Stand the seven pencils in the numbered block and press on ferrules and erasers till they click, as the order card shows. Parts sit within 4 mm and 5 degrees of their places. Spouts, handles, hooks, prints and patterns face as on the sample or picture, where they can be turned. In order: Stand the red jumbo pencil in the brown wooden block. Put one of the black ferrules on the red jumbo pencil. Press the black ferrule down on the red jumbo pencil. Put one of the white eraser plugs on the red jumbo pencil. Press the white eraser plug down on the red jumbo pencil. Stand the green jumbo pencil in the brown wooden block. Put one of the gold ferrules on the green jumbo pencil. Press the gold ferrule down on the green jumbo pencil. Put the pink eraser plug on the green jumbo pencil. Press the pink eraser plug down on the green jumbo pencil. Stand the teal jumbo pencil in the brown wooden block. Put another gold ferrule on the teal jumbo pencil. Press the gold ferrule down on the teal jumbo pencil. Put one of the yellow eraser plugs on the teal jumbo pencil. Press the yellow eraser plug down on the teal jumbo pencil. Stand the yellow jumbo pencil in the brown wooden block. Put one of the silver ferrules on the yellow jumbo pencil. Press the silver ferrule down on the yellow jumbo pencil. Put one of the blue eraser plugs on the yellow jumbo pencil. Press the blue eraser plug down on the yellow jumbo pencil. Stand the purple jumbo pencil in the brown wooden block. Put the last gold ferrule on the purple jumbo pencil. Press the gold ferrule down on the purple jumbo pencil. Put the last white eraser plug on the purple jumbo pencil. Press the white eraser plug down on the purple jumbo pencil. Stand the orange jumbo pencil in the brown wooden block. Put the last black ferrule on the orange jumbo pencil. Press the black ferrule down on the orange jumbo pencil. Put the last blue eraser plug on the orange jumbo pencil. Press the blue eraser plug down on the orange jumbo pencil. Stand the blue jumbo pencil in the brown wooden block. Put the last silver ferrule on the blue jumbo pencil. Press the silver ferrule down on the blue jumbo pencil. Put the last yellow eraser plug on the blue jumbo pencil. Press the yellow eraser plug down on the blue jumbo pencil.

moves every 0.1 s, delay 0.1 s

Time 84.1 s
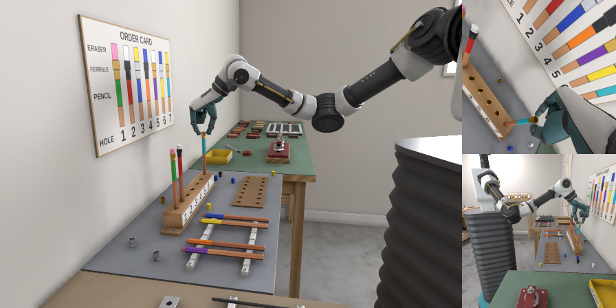C515 R477544487498598520400500493008t515530624i515562626m507544571r490541563l479539557e575530480

R501489500496500500500
R500490501494500499500m499500502l500500502
R499493501493500499500t500506500i501493500r500499502
R500497500493500500500
R500499500493500500500t500505500i501493500
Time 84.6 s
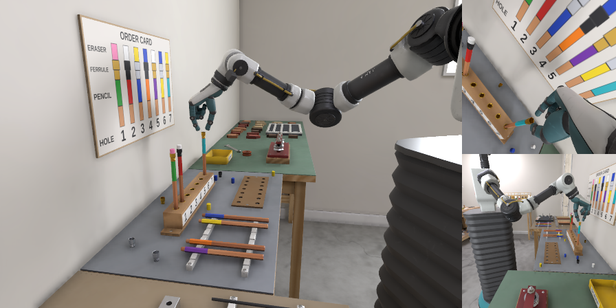C515 R476541487499599511400500493004t515533625i516560626m506544574r491540566l479539559e574526483

R501499500492500499500t500505500i501493499
R501498500493500500500t500505500i500494499
R501499500496500500500t500505500
R501501499t500503500
R501504499t501506498i501494498m500500499r499500498l500500499
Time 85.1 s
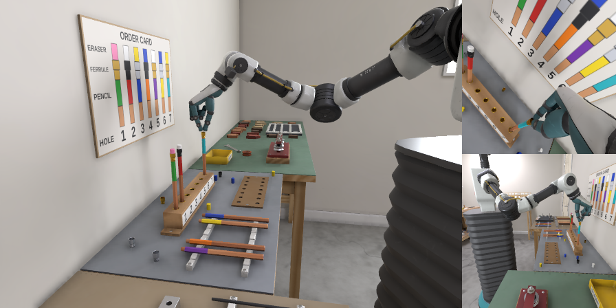C515 R476542487500600500400500493000t515540625i516552626m506544574r491540566l479539560e575523486

R501509499t501508497i502491497m500500497r500500497l500500497
R501515499r500500497
R502522499m500500497r500500497
R501526500m501500497r500500497l501501498
R500527500m501500497r500500497l501501498
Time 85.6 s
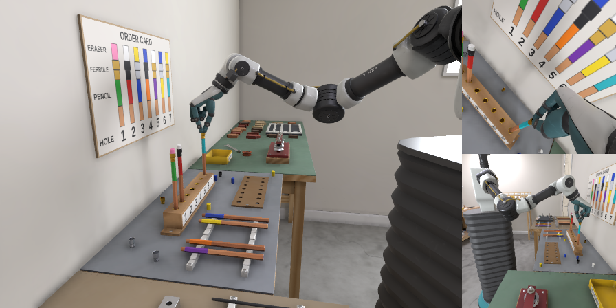C515 R477543487497600501400497493000t515542624i517551625m506544570r490540563l479539557e576524486

R499521500m500500497r500500497l501501498
R499514500m500500497l500500498
R500513500
Rm500501498r500501498l500501498
Rm500501498
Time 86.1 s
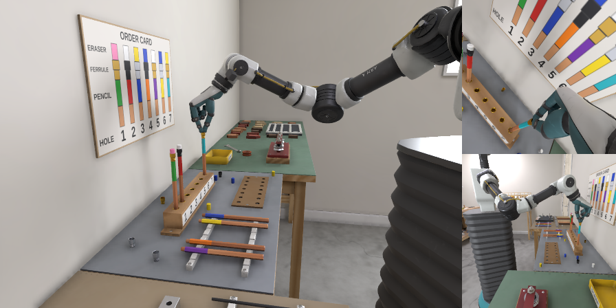C515 R476543488498600501400499493000t515541624i518551625m507544566r490540559l479540554e575524486

Rl500501499
R501511498r499502499
R500504498
R500496498
R501491493500497500500
